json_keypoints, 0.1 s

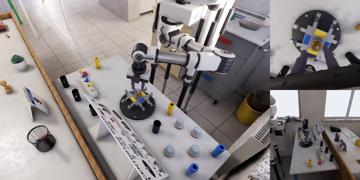R 581 56 149, 0 0 -100, -40 91 -1, 41. Base. Camera 1035 432 774, -51 -44 -74, -68 74 2
{"arm": {"points": [580.6, 56.9, 269.2, 593.6, 28.2, 149.4, 568.8, 84.3, 149.0]}, "base": [0.0, 0.0, 0.000]}

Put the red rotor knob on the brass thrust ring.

{"arm": {"points": [582.9, 38.2, 283.8, 600.2, 12.1, 164.0, 566.9, 63.6, 163.7]}, "base": [-0.1, 0.2, 0.000]}
